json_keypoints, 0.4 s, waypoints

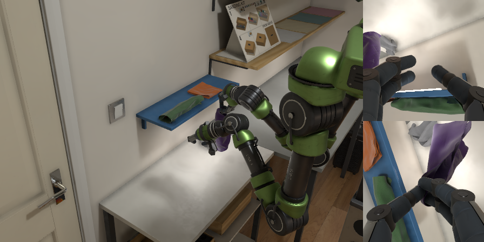R 554 -99 376, 54 -32 -78, -77 19 -61, 0, tips 0 -5 146, 12 2 147, -12 5 148. L 532 92 305, 59 -36 -72, 58 81 7, 20, tips 0 19 146, 12 -18 147, -12 -18 147. Camera -189 1071 1093, 55 -67 -50, -76 -64 1
{"right": {"points": [489.8, -61.0, 469.7, 562.0, -100.9, 382.0, 546.6, -97.1, 369.8], "thumb": [0.0, -5.2, 146.1], "index": [11.5, 2.0, 147.5], "middle": [-11.5, 5.2, 147.9]}, "left": {"points": [461.0, 135.2, 391.8, 543.4, 108.4, 306.4, 519.9, 75.7, 303.5], "thumb": [0.0, 19.3, 145.7], "index": [11.5, -18.2, 146.7], "middle": [-11.5, -18.0, 146.6]}}

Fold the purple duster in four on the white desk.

{"right": {"points": [489.8, -60.9, 469.8, 562.0, -100.8, 382.1, 546.6, -97.0, 369.9], "thumb": [0.0, 7.6, 140.0], "index": [11.5, -8.5, 142.5], "middle": [-11.5, -6.1, 143.1]}, "left": {"points": [445.6, 143.4, 409.1, 533.9, 125.3, 324.6, 500.5, 77.2, 320.4], "thumb": [0.0, 29.2, 145.5], "index": [11.5, -27.0, 146.5], "middle": [-11.5, -26.8, 146.3]}}
